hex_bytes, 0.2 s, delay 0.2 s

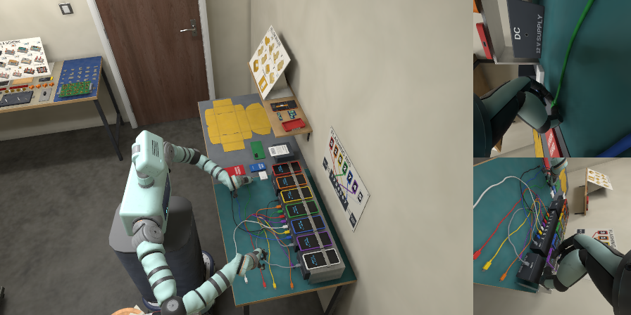R 78 1411 649, 56 82 -11, 19 0 98, 11, tips 15 23 91, 14 56 92, 6 37 63. L -2 1634 1268, -14 79 60, -96 3 -28, 2, tips 15 -29 90, 16 -50 91, 5 -37 58. Base. Camera 1635, -3 75 67, 100 3 0

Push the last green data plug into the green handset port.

800800800800800800DEB8008008008008008008008008007E37FF7EC800800800FFF800800800800800800800800800800800800
